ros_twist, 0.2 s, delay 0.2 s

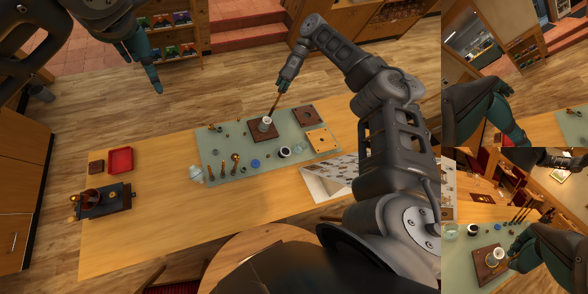R 498 -543 273, -1 -1 -100, -38 93 0, 5, tips 15 35 125, 24 54 125, 6 56 125, -10 40 65. L 531 -39 564, 0 0 -100, -100 0 0, 96, tips 15 12 123, 21 -106 124, 4 -106 125, -13 -107 122. Head -31 67. Camera 210 -30 795, 33 -20 -92, -52 -86 0

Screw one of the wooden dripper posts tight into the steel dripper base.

right_twist: {linear: {x: 0.001, y: -0.003, z: -0.001}, angular: {x: -0.02, y: -0.04, z: -0.18}}
right_gripper: {position: 0.000}
right_thumb: {thumb_x: 0.000, thumb_y: 0.000, thumb_z: 0.000}
right_index: {index_x: 0.000, index_y: 0.000, index_z: 0.000}
right_middle: {middle_x: -0.004, middle_y: -0.009, middle_z: -0.001}
right_ring: {ring_x: 0.000, ring_y: 0.000, ring_z: -0.009}
left_twist: {linear: {x: 0.000, y: 0.000, z: 0.000}, angular: {x: 0.00, y: 0.00, z: 0.00}}
left_gripper: {position: 0.096}
left_thumb: {thumb_x: 0.000, thumb_y: 0.000, thumb_z: 0.000}
left_index: {index_x: 0.000, index_y: 0.000, index_z: 0.000}
left_middle: {middle_x: 0.000, middle_y: 0.000, middle_z: 0.000}
left_ring: {ring_x: 0.000, ring_y: 0.000, ring_z: 0.000}
head: {pan: 0.00, tilt: 0.00}
